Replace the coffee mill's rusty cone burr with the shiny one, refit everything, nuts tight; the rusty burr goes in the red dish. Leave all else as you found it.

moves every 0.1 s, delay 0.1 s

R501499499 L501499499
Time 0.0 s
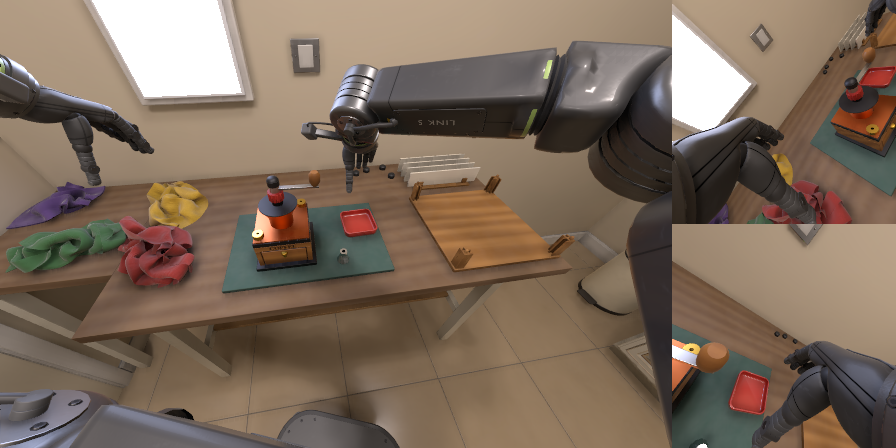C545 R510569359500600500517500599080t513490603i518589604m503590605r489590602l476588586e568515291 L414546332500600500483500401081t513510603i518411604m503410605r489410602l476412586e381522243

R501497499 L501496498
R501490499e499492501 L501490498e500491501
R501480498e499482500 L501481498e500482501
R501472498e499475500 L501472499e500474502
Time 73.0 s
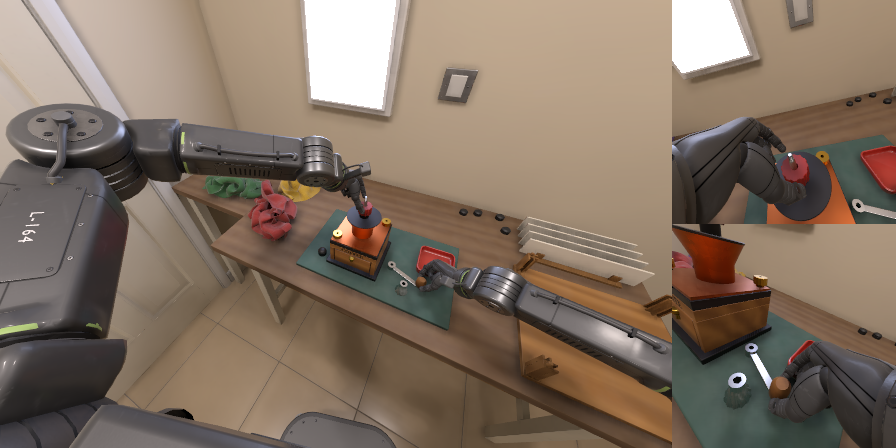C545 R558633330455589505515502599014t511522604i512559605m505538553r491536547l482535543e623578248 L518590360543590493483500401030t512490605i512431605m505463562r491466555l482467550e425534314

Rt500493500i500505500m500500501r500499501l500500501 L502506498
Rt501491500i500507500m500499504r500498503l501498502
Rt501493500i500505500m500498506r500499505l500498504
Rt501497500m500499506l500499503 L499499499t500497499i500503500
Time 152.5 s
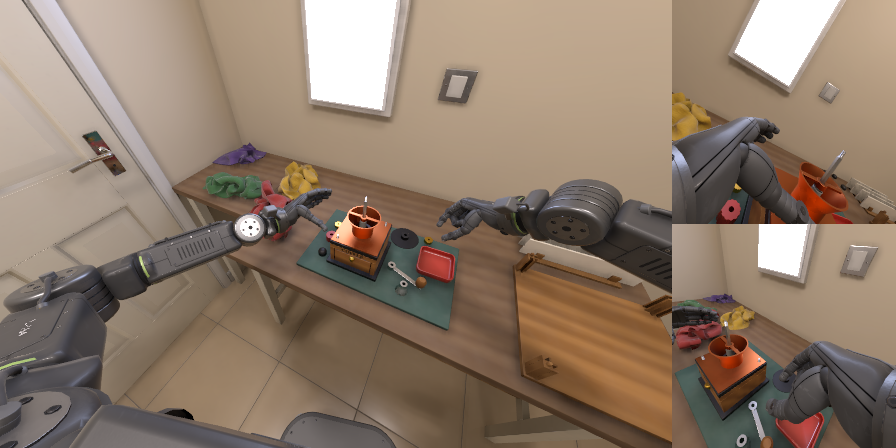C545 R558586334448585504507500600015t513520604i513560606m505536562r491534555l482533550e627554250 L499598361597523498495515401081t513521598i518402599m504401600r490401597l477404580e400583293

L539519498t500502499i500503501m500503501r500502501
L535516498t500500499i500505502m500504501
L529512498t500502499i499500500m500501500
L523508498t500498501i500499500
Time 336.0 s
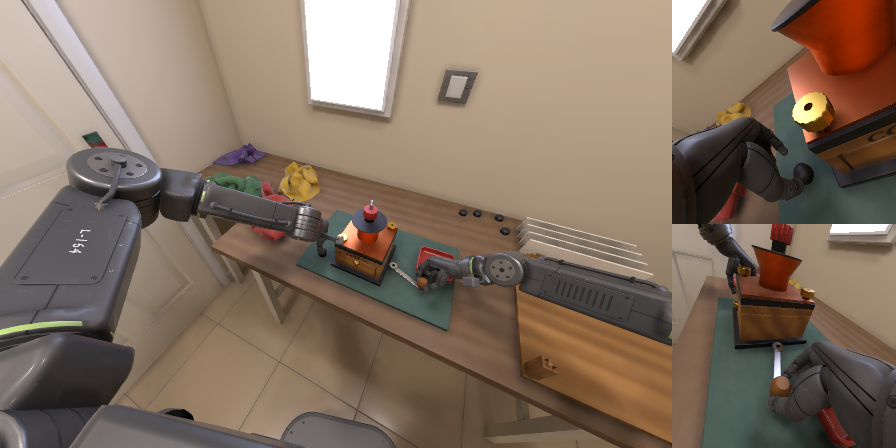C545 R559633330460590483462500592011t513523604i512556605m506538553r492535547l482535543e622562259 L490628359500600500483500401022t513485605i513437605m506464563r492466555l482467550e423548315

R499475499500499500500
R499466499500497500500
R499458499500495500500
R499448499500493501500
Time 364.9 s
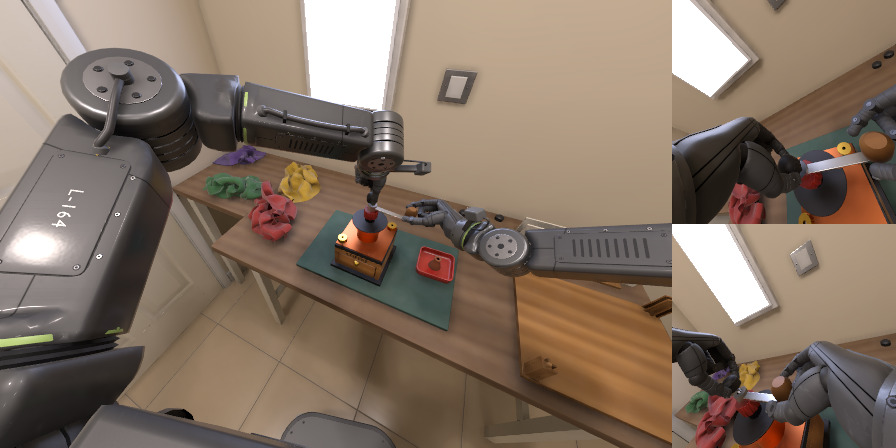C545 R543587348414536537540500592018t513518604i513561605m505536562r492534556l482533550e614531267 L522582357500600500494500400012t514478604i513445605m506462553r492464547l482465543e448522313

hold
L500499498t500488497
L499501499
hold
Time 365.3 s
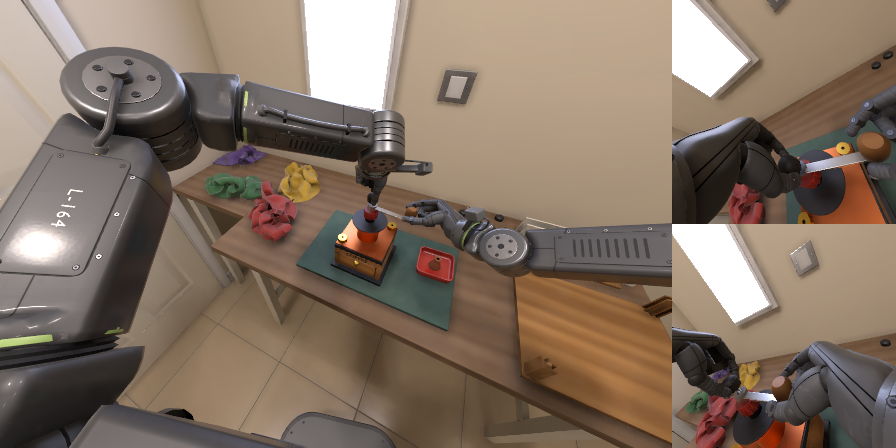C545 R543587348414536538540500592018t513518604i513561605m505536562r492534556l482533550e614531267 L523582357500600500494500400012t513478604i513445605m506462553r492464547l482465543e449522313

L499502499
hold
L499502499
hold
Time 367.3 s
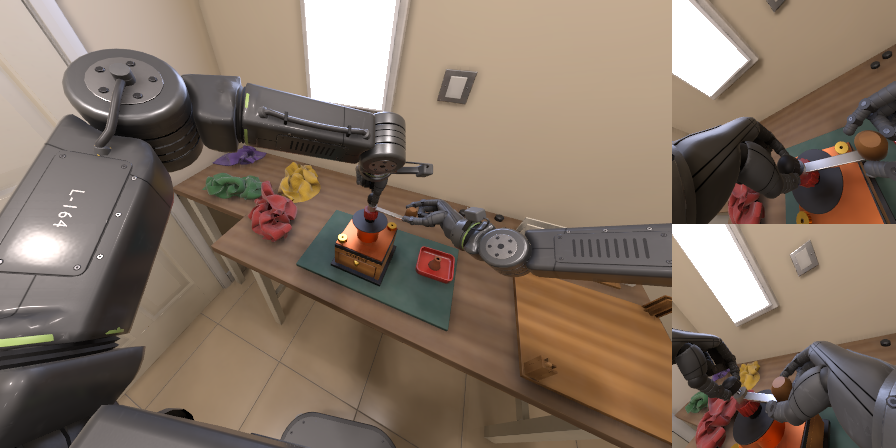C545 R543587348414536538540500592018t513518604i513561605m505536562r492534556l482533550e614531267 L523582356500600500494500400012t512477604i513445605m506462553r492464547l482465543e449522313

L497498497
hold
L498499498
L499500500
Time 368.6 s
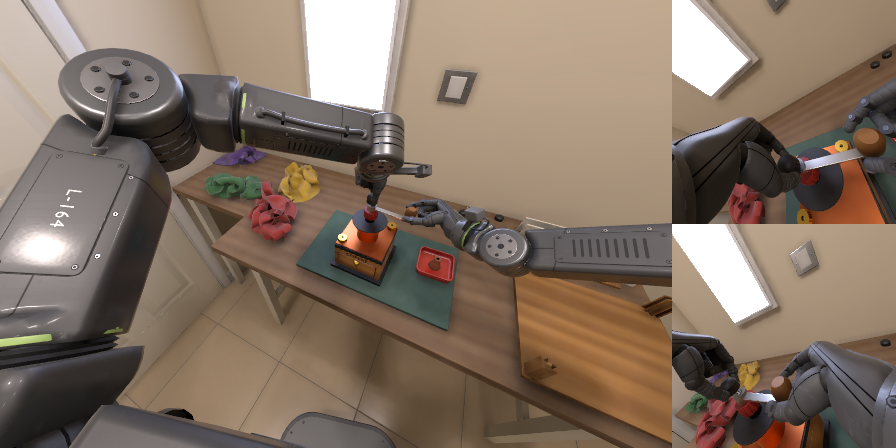C545 R543587348414536537540500592018t513518604i513561605m505536562r492534556l482533550e614531267 L522582355500600500494500400011t513477604i513444605m506462553r492464547l482465543e448522313

hold
hold
L497498499
hold
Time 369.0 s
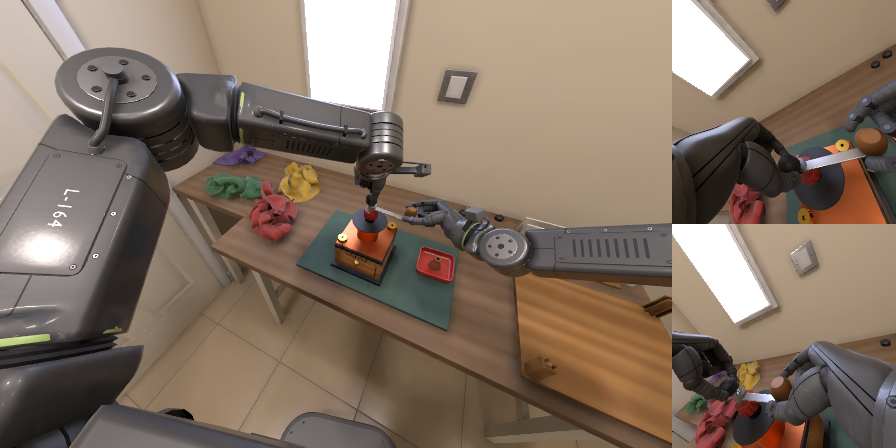C545 R543587348414536538540500592018t513518604i513561605m505536562r492534556l482533550e614531267 L522582355500600500494500400011t514477604i513444605m506462553r492464547l482465543e447522313

L498499499
L499500499
L499501499
L499501499
hold
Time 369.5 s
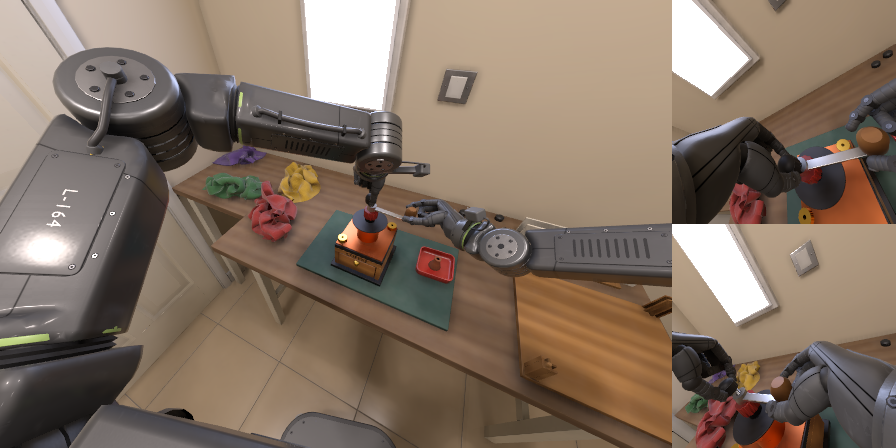C545 R543587348414536538540500592018t513518604i513561605m505536562r492534556l482533550e614531267 L521582355500600500494500400011t514477604i513444605m506462553r492464547l482465543e447522313

hold
L499495499
L499491499e501493497
L499491499t500489497e501492496
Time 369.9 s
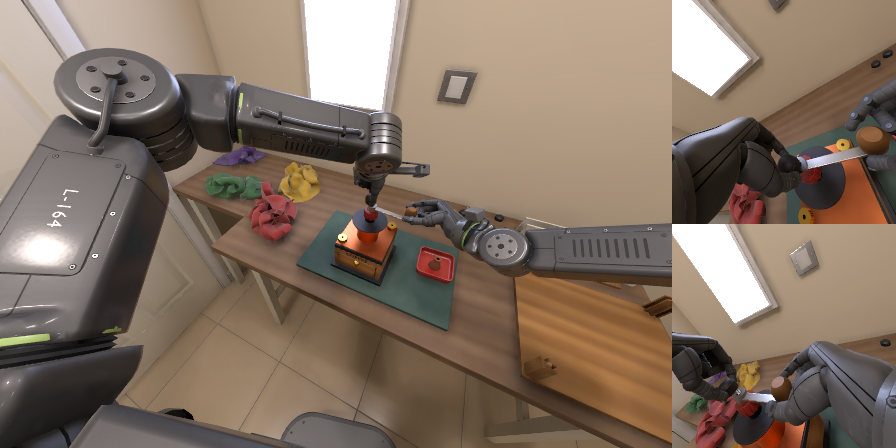C545 R543587348414536538540500592018t513518604i513561605m505536562r492534556l482533550e614531267 L521581355500600500494500400011t514477604i513444605m506462553r492464547l482465543e447521313

hold
hold
hold
hold
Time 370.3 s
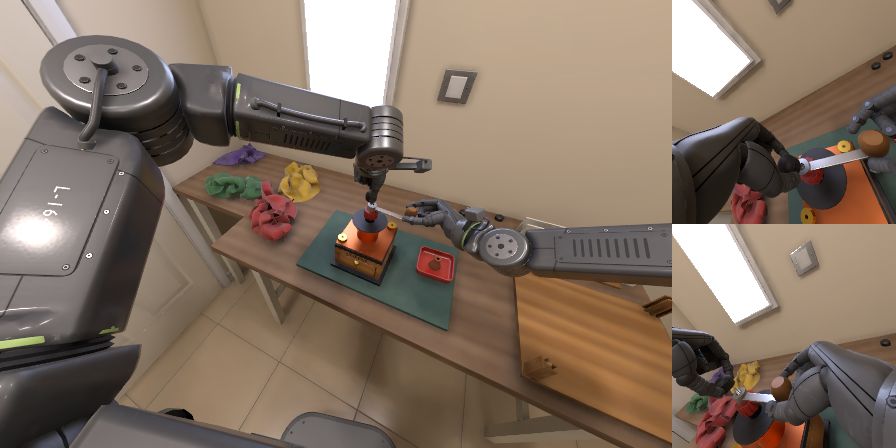C545 R543586348414536538540500592018t513518604i513561605m505536562r492534556l482533550e614531267 L521580355500600500494500400011t513477604i513444605m506462553r492464547l482465543e447519312

hold
L500500500
L501502501
L501503501
L500504500
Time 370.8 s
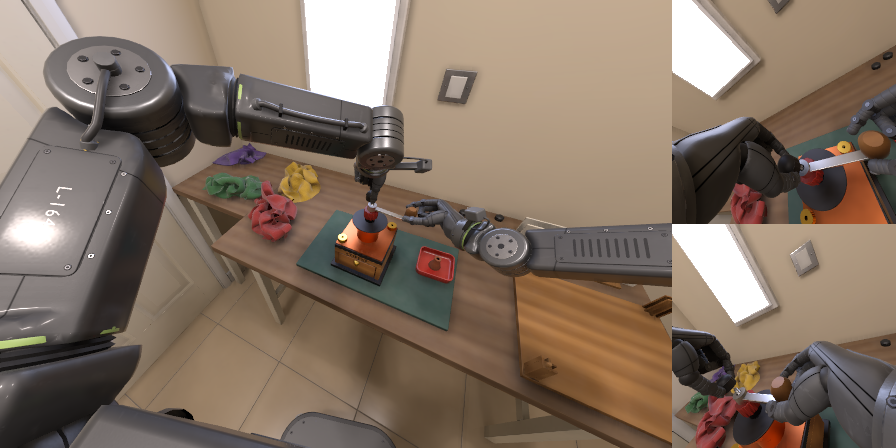C545 R543586348414536538540500592018t513518604i513561605m505536562r492534556l482533550e614531267 L522580356500600500494500400011t513477604i513444605m506462553r492464547l482465543e448520313

L499504499
L498504499
L498505499
L499505499
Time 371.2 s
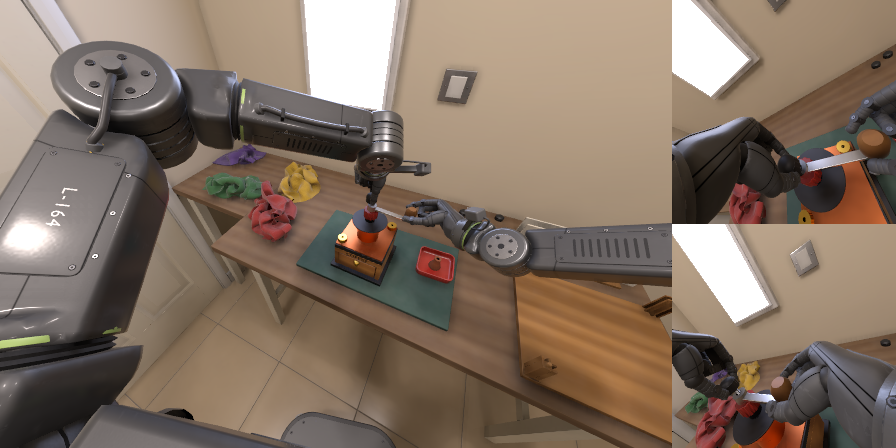C545 R543586348414536538540500592018t513518604i513561605m505536562r492534556l482533550e614531267 L522582356500600500494500400011t513477604i513444605m506462553r492464547l482465543e448521313

L499505499
L499499499
hold
hold
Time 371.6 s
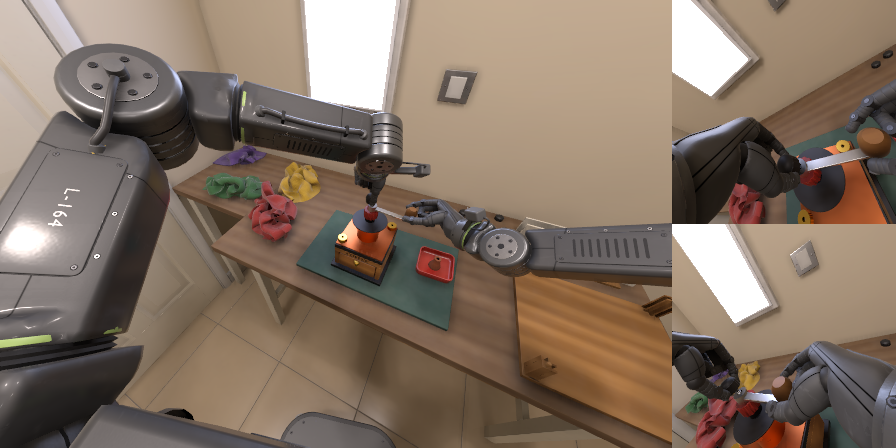C545 R543586348414536538540500592018t513518604i513561605m505536562r492534556l482533550e614531267 L522582356500600500494500400011t513477604i513444605m506462553r492464547l482465543e448521313

hold
hold
hold
hold
L499500499
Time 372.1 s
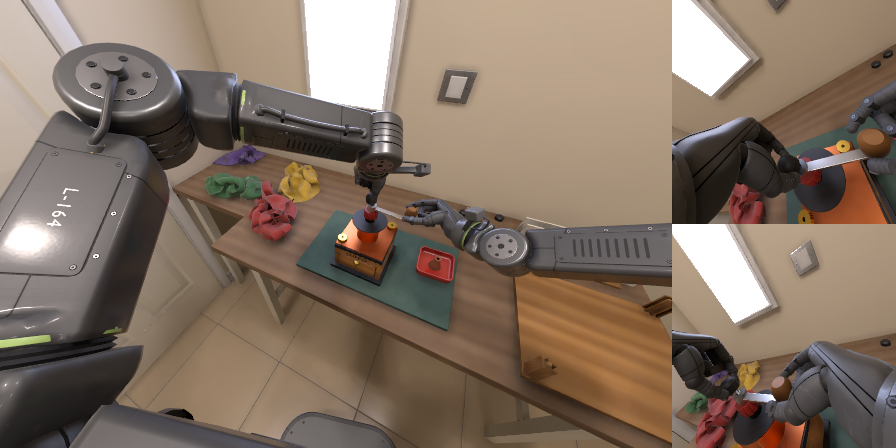C545 R543586348414536538540500592018t513518604i513561605m505536562r492534556l482533550e614531267 L522582356500600500494500400011t513477604i513444605m506462553r492464547l482465543e448521313

hold
L499501499
hold
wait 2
L499499499
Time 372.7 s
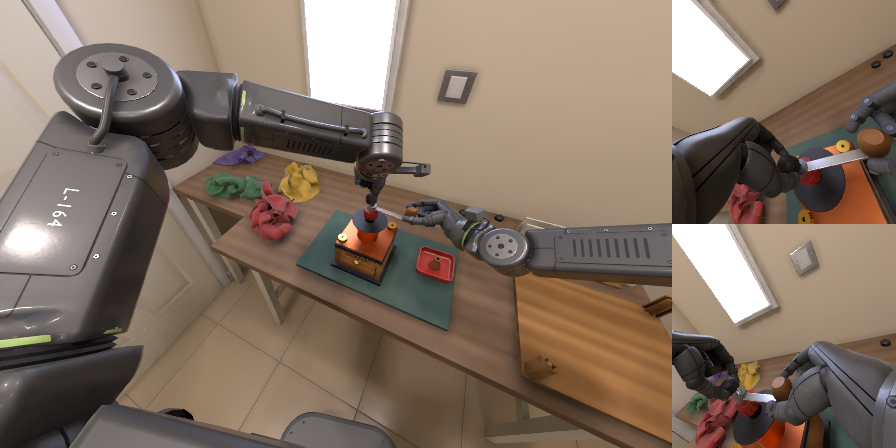C545 R543586348414536538540500592018t513518604i513561605m505536562r492534556l482533550e614531267 L522582356500600500494500400011t513477604i513444605m506462553r492464547l482465543e448521313

L499499500
hold
L499498499
L500498498
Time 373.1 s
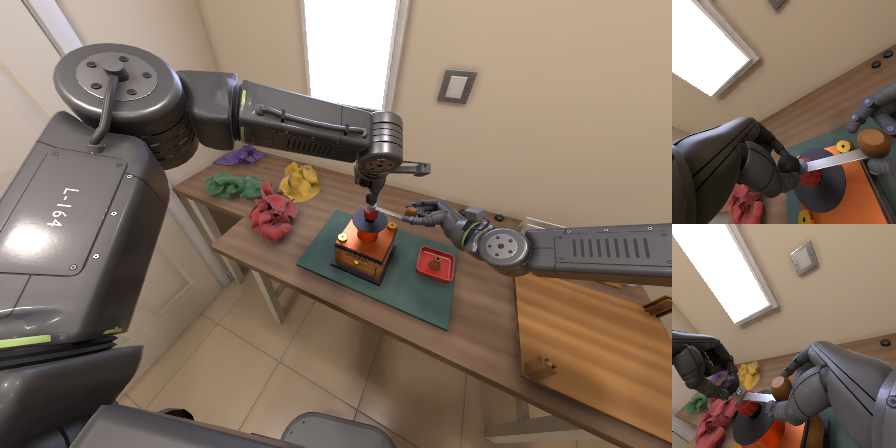C545 R543586348414536538540500592018t513518604i513561605m505536562r492534556l482533550e614531267 L522582356500600500494500400011t513477604i513444605m506462553r492464547l482465543e448521313

hold
L500500498
L499501499
L499502499
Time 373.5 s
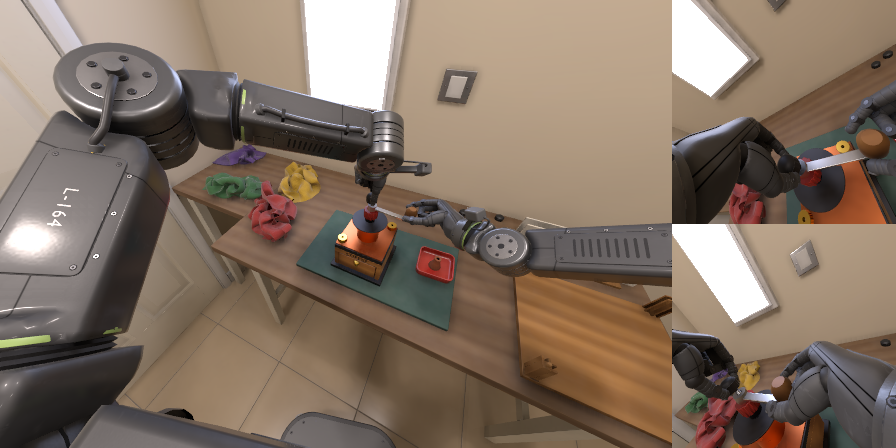C545 R543586348414536538540500592018t513518604i513561605m505536562r492534556l482533550e614531267 L522582356500600500494500400011t513477604i513444605m506462553r492464547l482465543e448521313

hold
L499502499
L498501499
L498500499
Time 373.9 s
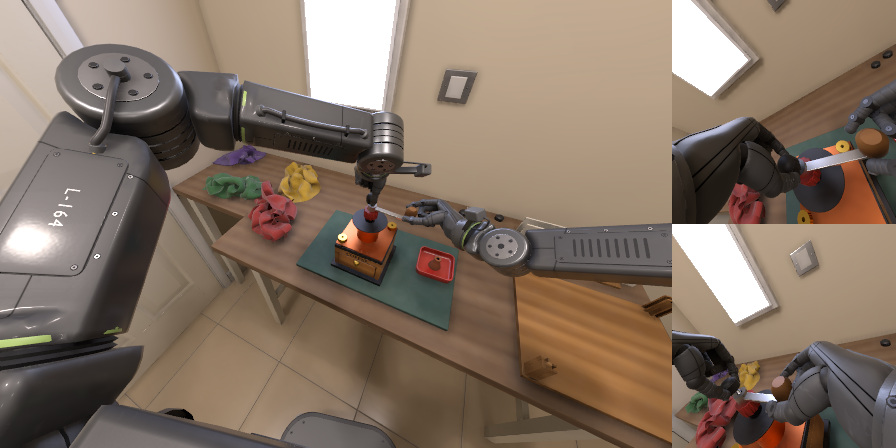C545 R543586348414536538540500592018t513518604i513561605m505536562r492534556l482533550e614531267 L522582356500600500494500400011t513477604i513444605m506462553r492464547l482465543e448521313

L498499498
L499500499
hold
hold
L499501499
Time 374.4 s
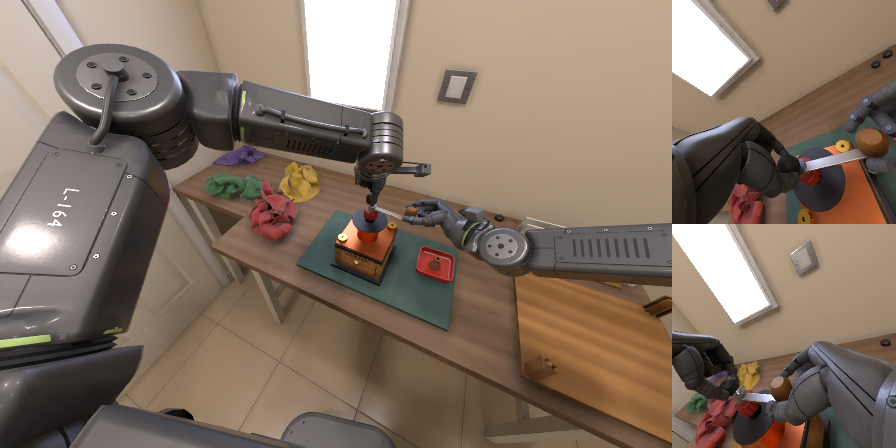C545 R543586348414536538540500592018t513518604i513561605m505536562r492534556l482533550e614531267 L522582356500600500494500400011t513477604i513444605m506462553r492464547l482465543e448521313

L499502499
L498501499
L497500499
L498499500
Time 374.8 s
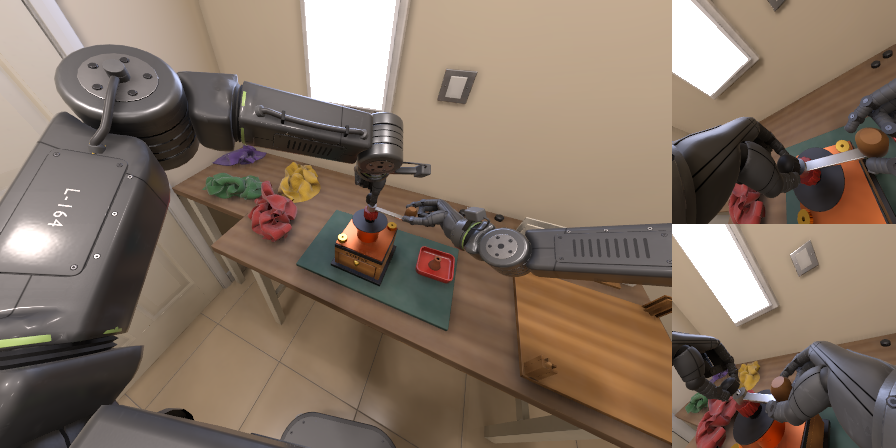C545 R543586348414536538540500592018t513518604i513561605m505536562r492534556l482533550e614531267 L522582356500600500494500400011t513477604i513444605m506462553r492464547l482465543e448521313

L499500500
hold
L500501499
L499502499
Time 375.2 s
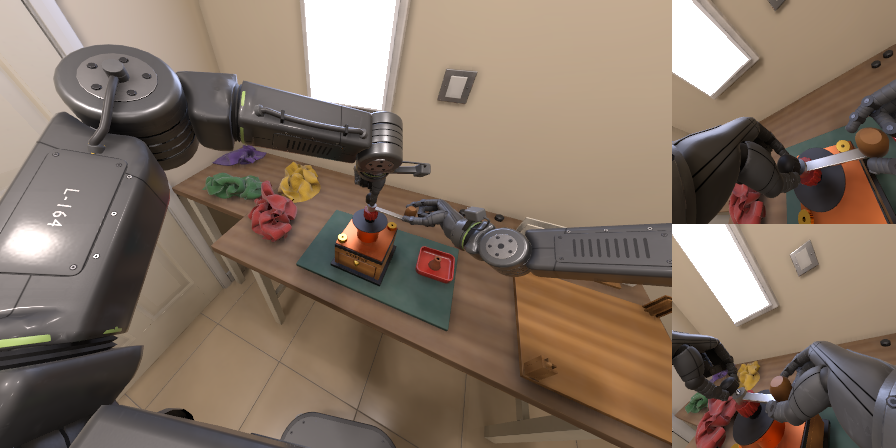C545 R543586348414536538540500592018t513518604i513561605m505536562r492534556l482533550e614531267 L522582356500600500494500400011t513477604i513444605m506462553r492464547l482465543e448521313

hold
L497500500
L499500500
hold
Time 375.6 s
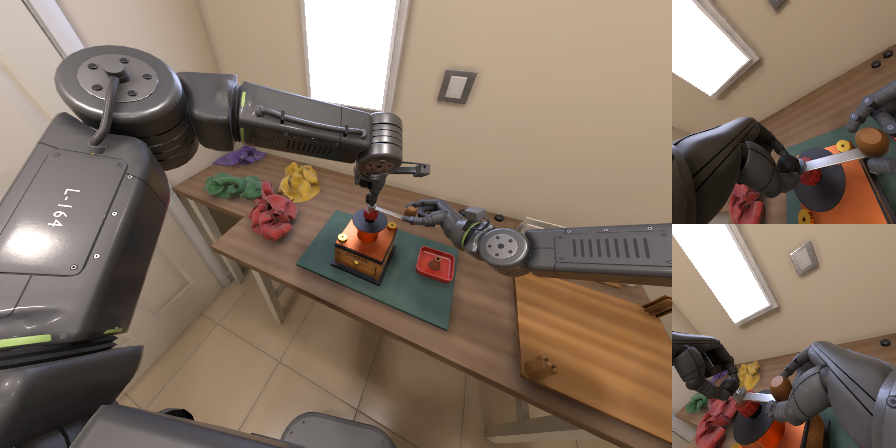C545 R543586348414536538540500592018t513518604i513561605m505536562r492534556l482533550e614531267 L522582356500600500494500400011t513477604i513444605m506462553r492464547l482465543e448521313

hold
hold
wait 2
L499499500
L499499501
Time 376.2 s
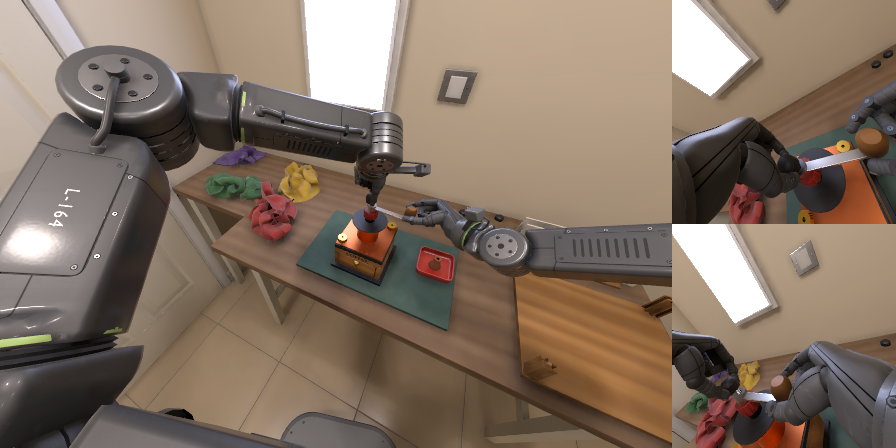C545 R543586348414536538540500592018t513518604i513561605m505536562r492534556l482533550e614531267 L522582356500600500494500400011t513477604i513444605m506462553r492464547l482465543e448521313

L499498501
L500498499
hold
L500499498
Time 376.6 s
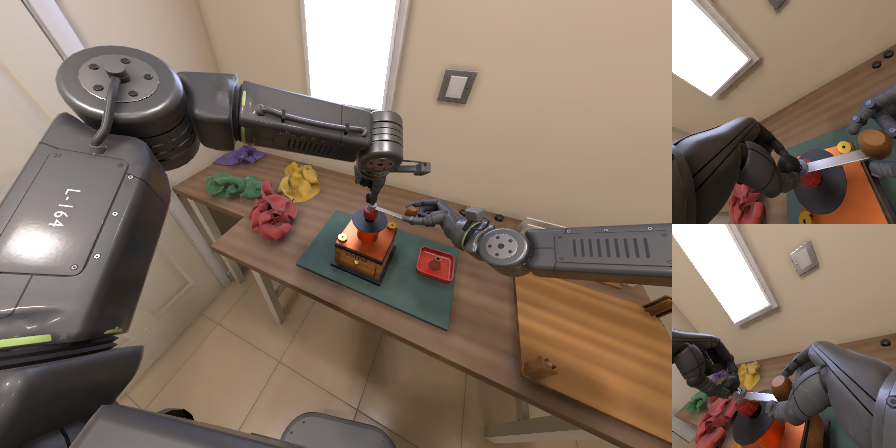C545 R543586348414536537540500592018t513518604i513561605m505536562r492534556l482533550e614531267 L522582356500600500494500400011t513477604i513444605m506462553r492464547l482465543e448521313

L499500498
L499501499
L499502499
L499502499
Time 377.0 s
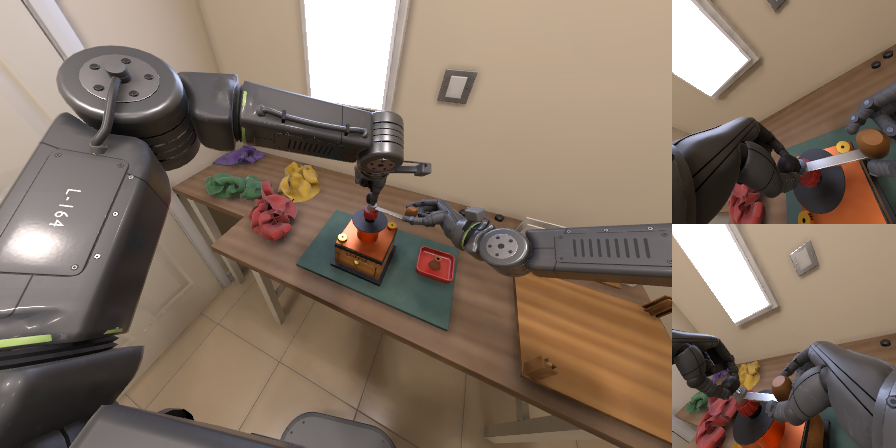C545 R543586348414536538540500592018t513518604i513561605m505536562r492534556l482533550e614531267 L522582356500600500494500400011t513477604i513444605m506462553r492464547l482465543e448521313

hold
hold
L499500500
L500499499
L500499498
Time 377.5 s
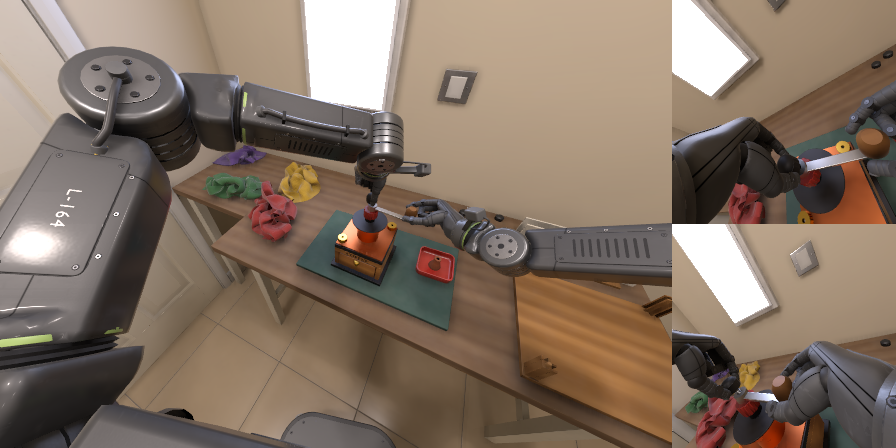C545 R543586348414536538540500592018t513518604i513561605m505536562r492534556l482533550e614531267 L522582356500600500494500400011t513477604i513444605m506462553r492464547l482465543e448522314

L499498497
L499498496
Lt501490497i502513496
L498498498
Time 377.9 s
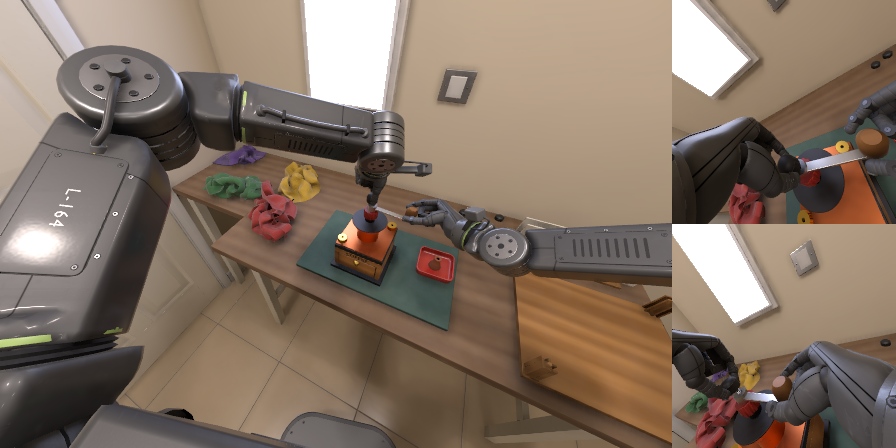C545 R543586348414536537540500592018t513518604i513561605m505536562r492534556l482533550e614531267 L522582356500600500494500400011t513477604i513444605m506462553r492464547l482465543e448521313

hold
L498499499
L498500499
L498501499
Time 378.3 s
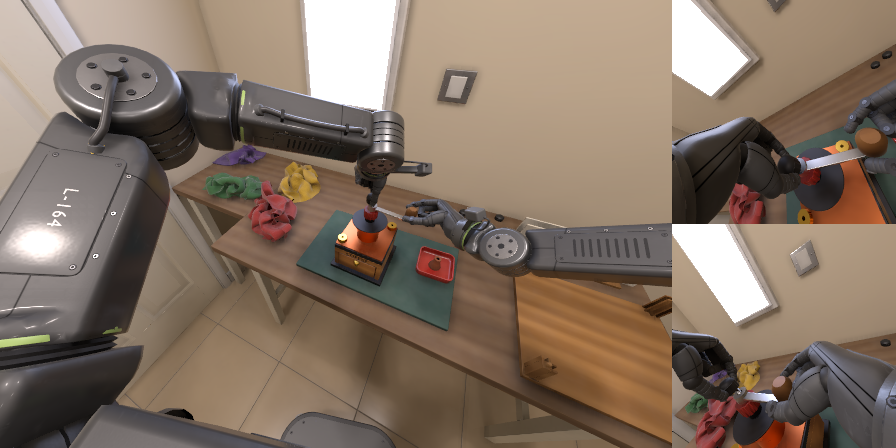C545 R543586348414536538540500592018t513518604i513561605m505536562r492534556l482533550e614531267 L522582355500600500494500400012t513478604i513445605m506462553r492464547l482465543e448521313

L499501499
L499501499
L499501499
L499502499
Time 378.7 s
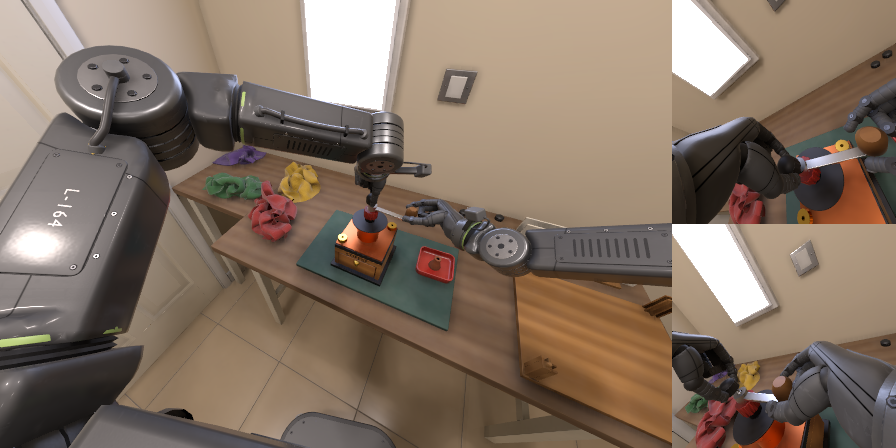C545 R543586348414536538540500592018t513518604i513561605m505536562r492534556l482533550e614531267 L522582356500600500494500400012t513478604i513445605m506462553r492464547l482465543e448521313

hold
hold
hold
Lt502488497i501511497
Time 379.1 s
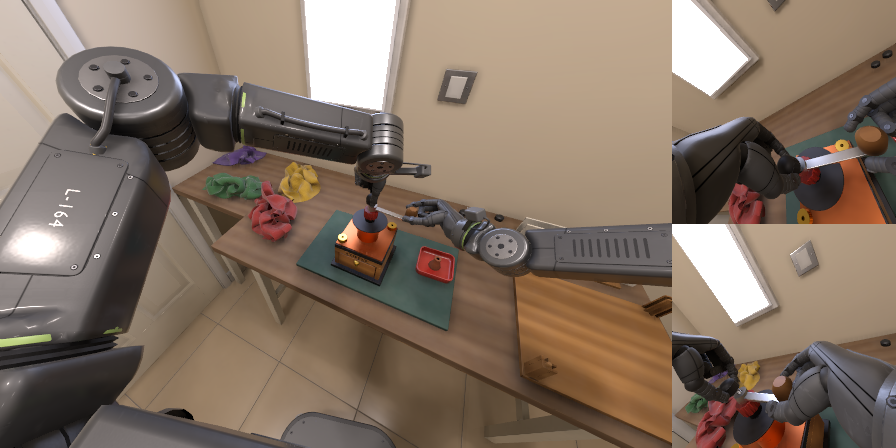C545 R543586348414536538540500592018t513518604i513561605m505536562r492534556l482533550e614531267 L522582356500600500494500400012t513478604i513445605m506462553r492464547l482465543e448522313

hold
hold
hold
L499500499
hold
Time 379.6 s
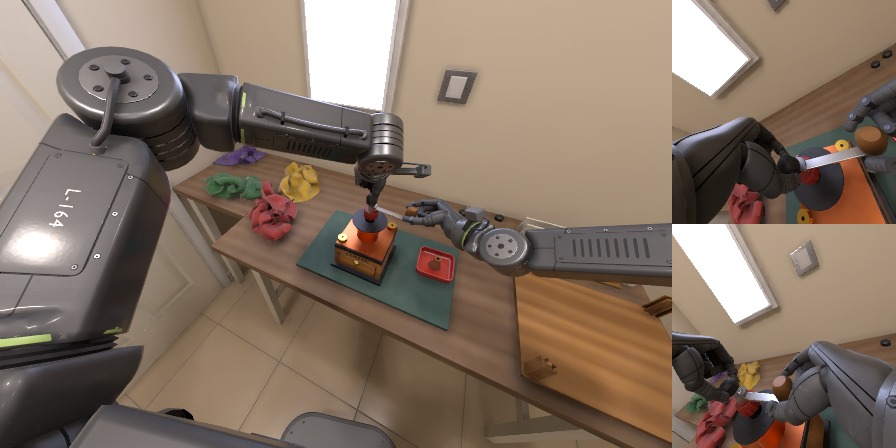C545 R543586348414536538540500592018t513518604i513561605m505536562r492534556l482533550e614531267 L522582356500600500494500400012t513478604i513445605m506462553r492464547l482465543e448522313

L499501499
hold
L500500498
L499499499
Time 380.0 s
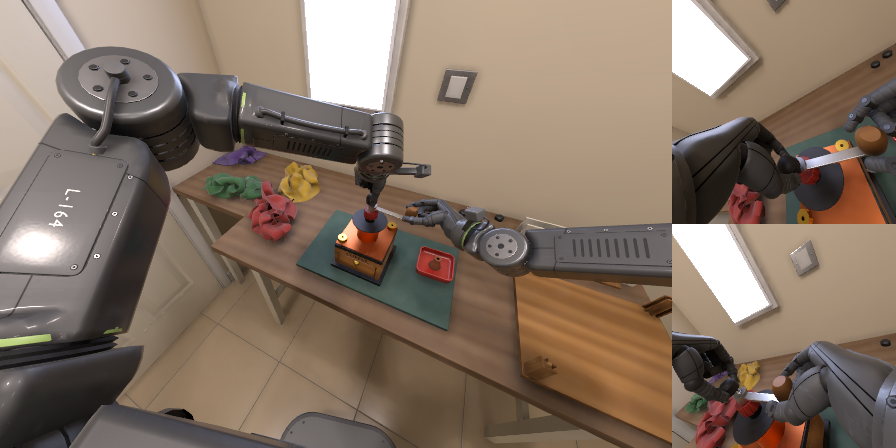C545 R543586348414536538540500592018t513518604i513561605m505536562r492534556l482533550e614531267 L522582356500600500494500400012t513478604i513445605m506462553r492464547l482465543e448522313

L498499499
L497499499
L497498499
L497498499
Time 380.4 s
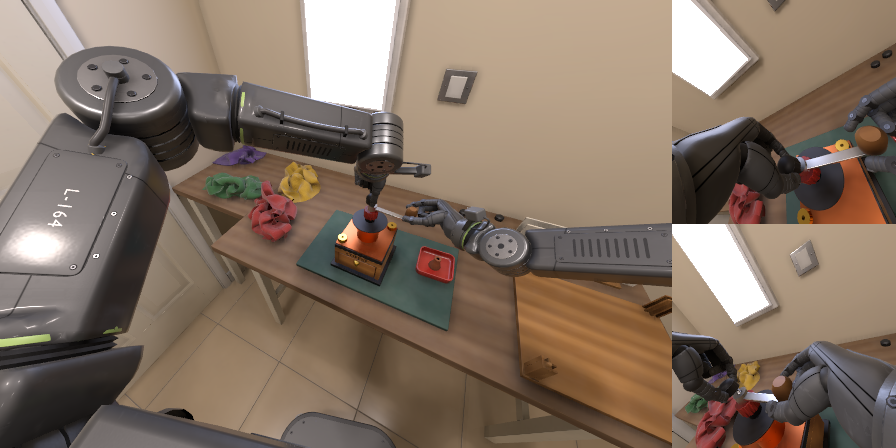C545 R543586348414536538540500592018t513518604i513561605m505536562r492534556l482533550e614531267 L522582355500600500494500400012t513478604i513445605m506462553r492464547l482465543e447521313

L498499499
L499501499
hold
L499502499
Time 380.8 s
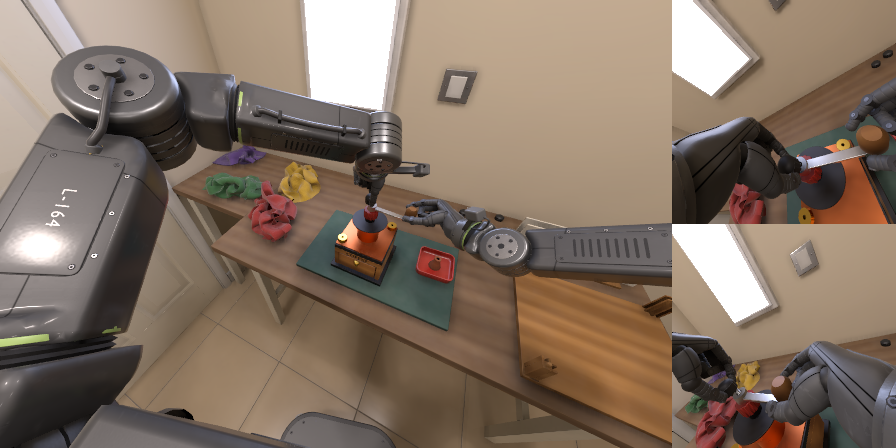C545 R543586348414536538540500592018t513518604i513561605m505536562r492534556l482533550e614531267 L521582355500600500494500400012t513478604i513445605m506462553r492464547l482465543e447521313

hold
hold
hold
L500501500
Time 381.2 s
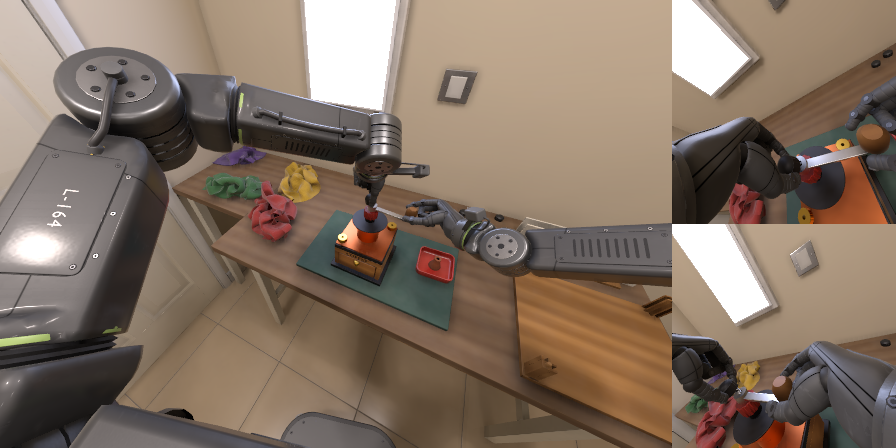C545 R543586348414536538540500592018t513518604i513561605m505536562r492534556l482533550e614531267 L521582356500600500494500400012t513478604i513445605m506462553r492464547l482465543e447522313

hold
hold
L499501499
hold
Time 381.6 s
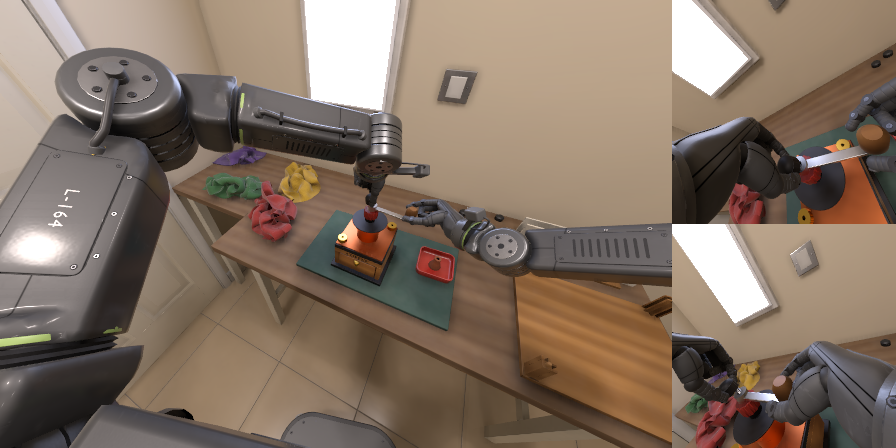C545 R543586348415536538540500592018t513518604i513561605m505536562r492534556l482533550e615531267 L522582356500600500494500400012t513478604i513445605m506462553r492464547l482465543e448522314

L499500499
L499499500
hold
L498500500
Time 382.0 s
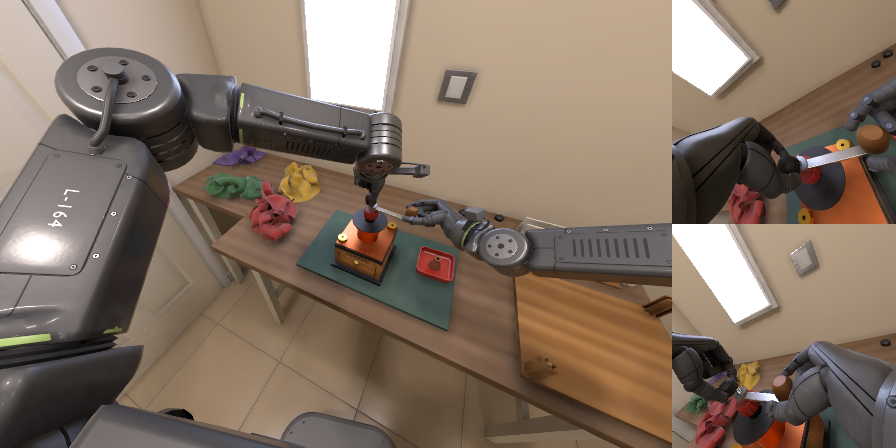C545 R543586348414536538540500592018t513518604i513561605m505536562r492534556l482533550e614531267 L522582356500600500494500400012t513478604i513445605m506462553r492464547l482465543e447522313

L498501499
hold
L499501499
L499500501
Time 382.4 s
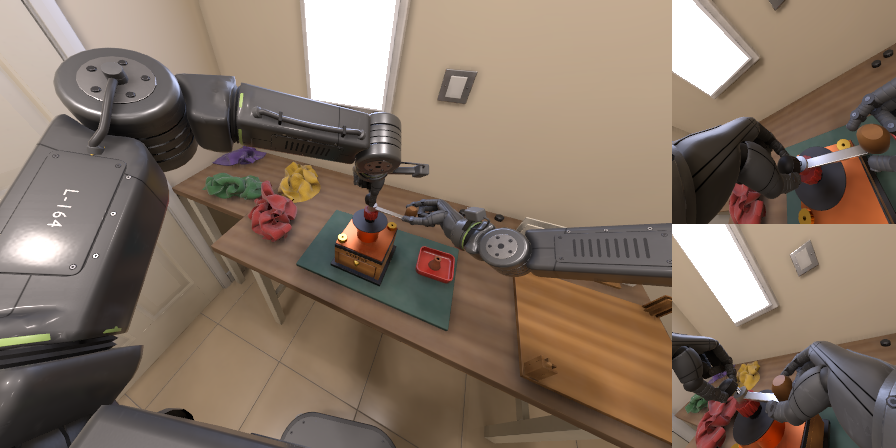C545 R543586348414536538540500592018t513518604i513561605m505536562r492534556l482533550e614531267 L521582356500600500494500400012t513478604i513445605m506462553r492464547l482465543e447522314

L499499501
hold
L499498501
Lt500488497i502511497
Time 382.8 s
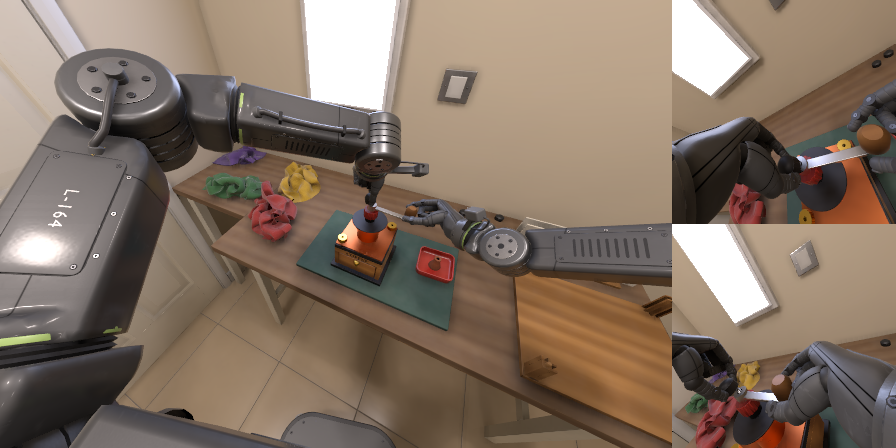C545 R543586348414536538540500592018t513518604i513561605m505536562r492534556l482533550e614531267 L521582356500600500494500400012t513478604i513445605m506462553r492464547l482465543e447522314

L500498500
L501497500
L501498499
L500499499
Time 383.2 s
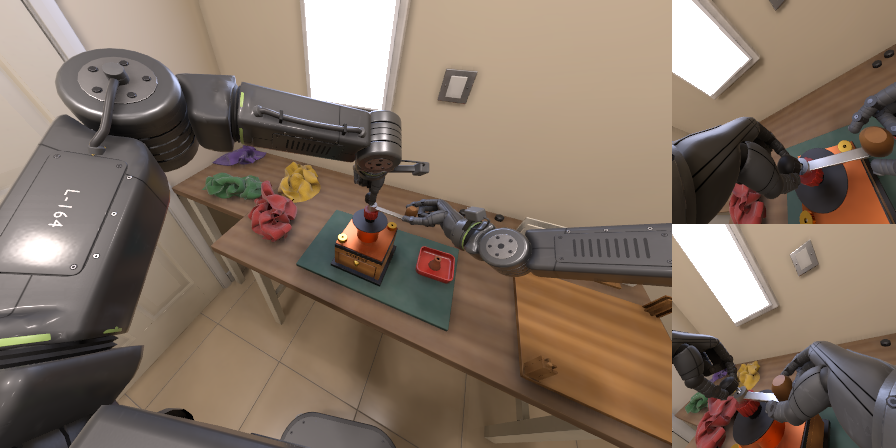C545 R543586348414536538540500592018t513518604i513561605m505536562r492534556l482533550e614531267 L522582357500600500494500400012t512478604i513445605m506462553r492464547l482465543e448522313

L499501499
hold
L499501499
L499501499
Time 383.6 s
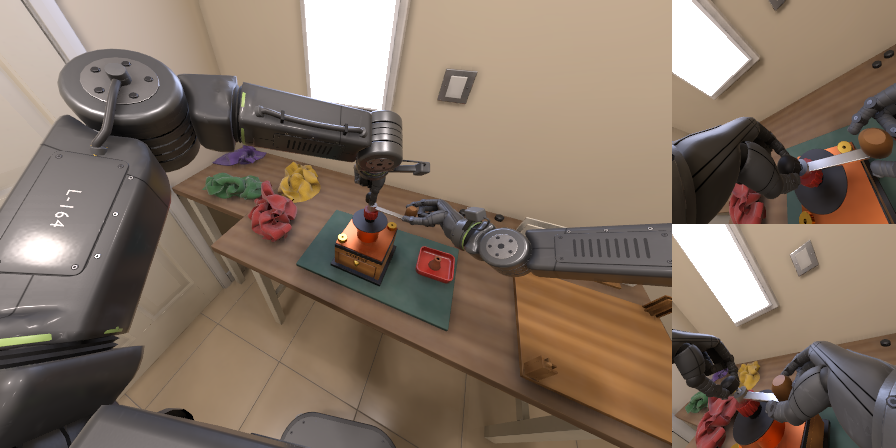C545 R543586348414536538540500592018t513518604i513561605m505536562r492534556l482533550e614531267 L522582357500600500494500400012t512478604i513445605m506462553r492464547l482465543e448522313

L499502499
L499502499
hold
L498501498
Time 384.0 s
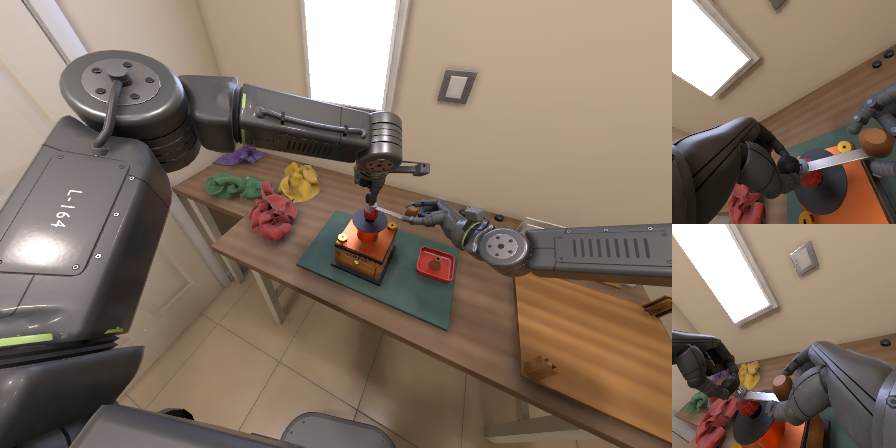C545 R543586348415536538540500592018t513518604i513561605m505536562r492534556l482533550e615531267 L522582357500600500494500400012t512478604i513445605m506462553r492464547l482465543e448522314

L500499499
hold
L501499499t502488498
L501498499
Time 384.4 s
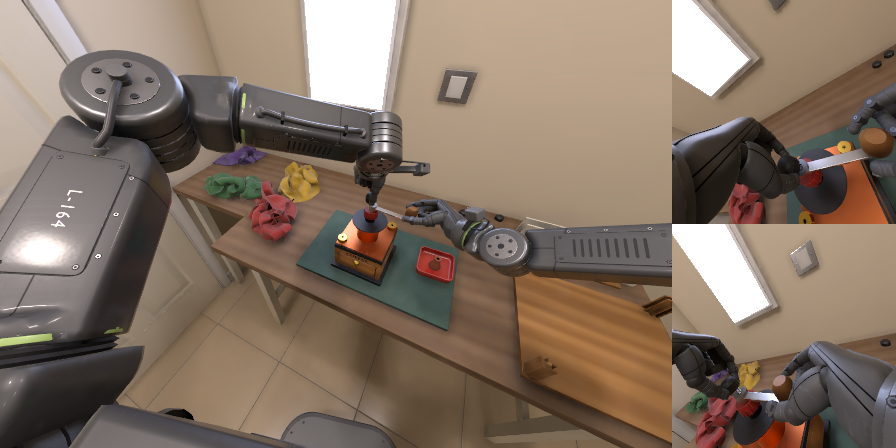C545 R543586348414536538540500592018t513518604i513561605m505536562r492534556l482533550e614531267 L522582357500600500494500400012t512478604i513445605m506462553r492464547l482465543e448522314

L501499498
L500499498
L500498498
L500498498
